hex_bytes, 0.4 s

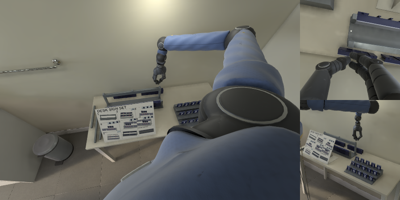R 79 752 802, -2 100 5, -96 -1 -27, 0, tips 0 -9 177, 15 7 178, -15 7 178. Base. Head -41 52. Camera 955, 0 79 61, 100 0 0

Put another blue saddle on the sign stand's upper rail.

6FA7459577E780A956FFF8009197718007147A680073979E800800800800800
